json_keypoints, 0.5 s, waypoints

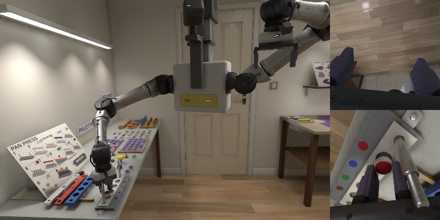R 529 -306 831, 0 0 -100, 91 -41 0, 25. L 342 336 1347, 0 0 -100, 0 -100 0, 94. Base. Camera 1069 288 1333, -88 -44 -19, -44 90 -5
{"right": {"points": [528.3, -306.0, 951.0, 508.2, -296.5, 831.0, 549.2, -315.0, 831.1]}, "left": {"points": [341.6, 336.1, 1467.5, 341.7, 279.2, 1347.5, 341.5, 393.2, 1347.5]}, "base": [0.0, 0.0, 0.000]}

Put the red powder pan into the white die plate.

{"right": {"points": [528.4, -306.5, 939.7, 509.7, -297.5, 819.6, 548.4, -315.0, 819.8]}, "left": {"points": [341.7, 336.1, 1467.5, 341.8, 279.2, 1347.5, 341.6, 393.2, 1347.5]}, "base": [0.1, -0.1, 0.001]}
